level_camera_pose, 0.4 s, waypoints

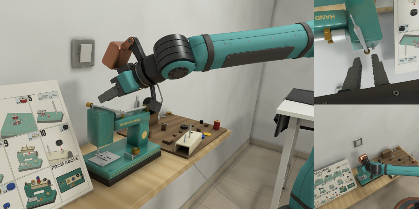R -124 180 690, -75 57 35, -42 0 -91, 20. Base. Camera 405, 2 27 96, 100 -7 0
R469545423425557535458500409020 B500500500

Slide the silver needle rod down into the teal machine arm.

R463541426455587522456500410026
